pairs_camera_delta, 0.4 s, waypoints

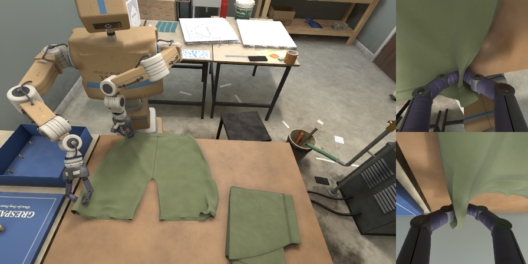R -457 275 765, 14 99 7, 99 -14 8, 0, tips 0 -8 144, 0 8 143. L -372 20 1029, -4 66 75, -98 -16 9, 0, tips 0 8 143, 0 -8 143. Base. Camera 1630, 4 -65 -75

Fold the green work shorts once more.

R: position x=+29 y=-45 z=-36 rotation rx=-1.1 ry=+1.7 rz=-5.2 thumb thumb_x=+0 thumb_y=+22 thumb_z=-12 index index_x=+0 index_y=-30 index_z=-18 | L: position x=+17 y=-24 z=-29 rotation rx=-0.1 ry=+2.7 rz=+3.1 thumb thumb_x=+0 thumb_y=-20 thumb_z=-11 index index_x=+0 index_y=+30 index_z=-18 | base forward=+0 left=+0 turn_left=+0.0
